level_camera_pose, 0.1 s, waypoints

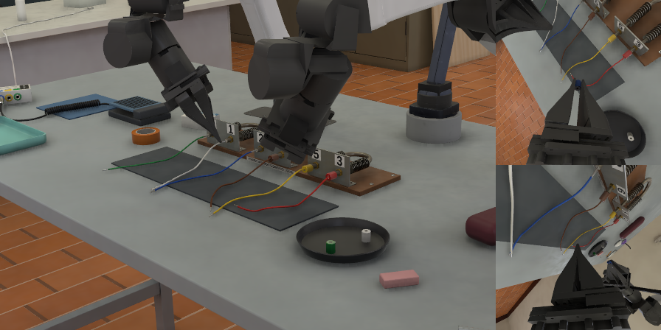R -66 393 1263, 51 76 -40, 86 -47 20, 0. L 38 356 1133, -36 78 50, 87 48 -11, 11. Camera 1293, -1 33 94, 100 4 0
R484598566551576460586453520000 L509589533464578550587548489011

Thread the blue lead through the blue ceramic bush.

R487596565561566455579458545000 L507585540458567561584554499007
